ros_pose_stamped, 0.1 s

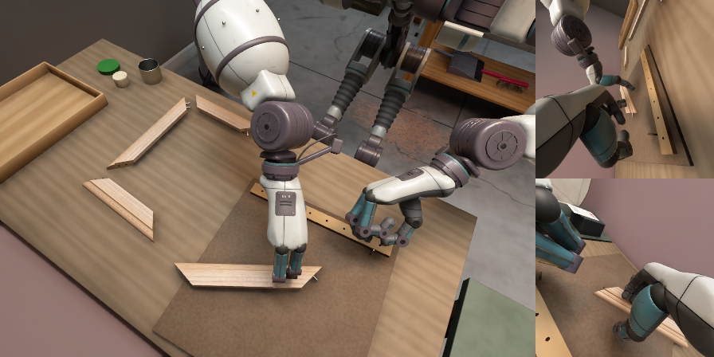R 873 87 46, 10 6 -99, 85 51 12, 53, tips 22 21 153, 30 95 155, 6 94 154. L 782 227 86, 62 19 -76, -43 89 -13, 4, tips 24 -41 133, 27 -76 135, 9 -54 93. Base. Camera 1097 162 640, -49 -28 -83, -53 85 3
right_pose: {position: {x: 0.8731, y: 0.0875, z: 0.0455}, orientation: {x: 0.494, y: 0.868, z: 0.050, w: 0.029}}
right_gripper: {position: 0.0527}
right_thumb: {thumb_x: 0.0216, thumb_y: 0.0215, thumb_z: 0.1534}
right_index: {index_x: 0.0295, index_y: 0.0949, index_z: 0.1548}
right_middle: {middle_x: 0.0056, middle_y: 0.0942, middle_z: 0.1543}
left_pose: {position: {x: 0.7821, y: 0.2266, z: 0.0857}, orientation: {x: -0.232, y: 0.908, z: 0.018, w: 0.348}}
left_gripper: {position: 0.0039}
left_thumb: {thumb_x: 0.0237, thumb_y: -0.0407, thumb_z: 0.1334}
left_index: {index_x: 0.0267, index_y: -0.0760, index_z: 0.1351}
left_middle: {middle_x: 0.0089, middle_y: -0.0539, middle_z: 0.0925}
base: {forward: 0.0000, left: 0.0000, turn_left: 0.000}

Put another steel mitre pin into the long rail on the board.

right_pose: {position: {x: 0.8725, y: 0.0832, z: 0.0120}, orientation: {x: 0.496, y: 0.868, z: 0.013, w: 0.012}}
right_gripper: {position: 0.0522}
right_thumb: {thumb_x: 0.0217, thumb_y: 0.0208, thumb_z: 0.1534}
right_index: {index_x: 0.0296, index_y: 0.0854, index_z: 0.1541}
right_middle: {middle_x: 0.0048, middle_y: 0.1023, middle_z: 0.1576}
left_pose: {position: {x: 0.7744, y: 0.2295, z: 0.0825}, orientation: {x: -0.186, y: 0.906, z: 0.015, w: 0.379}}
left_gripper: {position: 0.0036}
left_thumb: {thumb_x: 0.0245, thumb_y: -0.0414, thumb_z: 0.1339}
left_index: {index_x: 0.0267, index_y: -0.0753, index_z: 0.1350}
left_middle: {middle_x: 0.0089, middle_y: -0.0541, middle_z: 0.0922}
base: {forward: 0.0000, left: -0.0001, turn_left: 0.000}
